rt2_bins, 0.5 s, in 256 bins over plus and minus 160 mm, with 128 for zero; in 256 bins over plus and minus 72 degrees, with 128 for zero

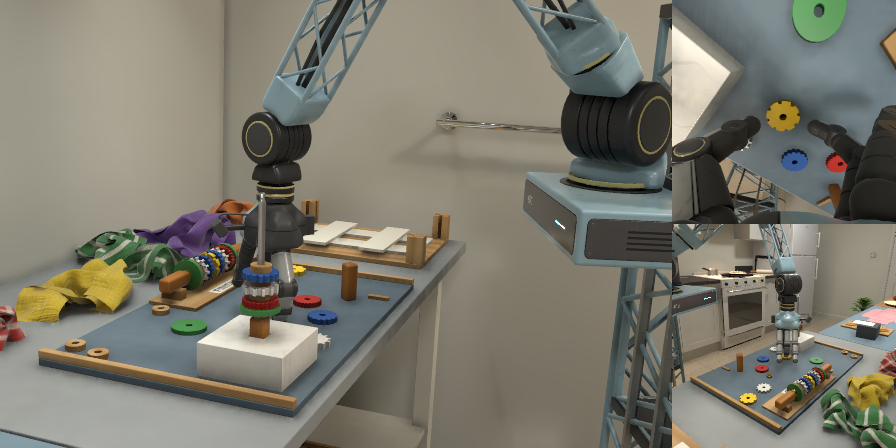R 607 78 831, 0 -1 -100, 35 -94 1, 62, tips 0 -43 169, 30 123 159, 0 42 171, -30 121 160. Camera 495 1294 1243, 1 -98 -22, -100 -2 4

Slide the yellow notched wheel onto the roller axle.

0 127 128 122 128 128 128 152 128 129 127 128 128 128 128 128 127 128 128 128
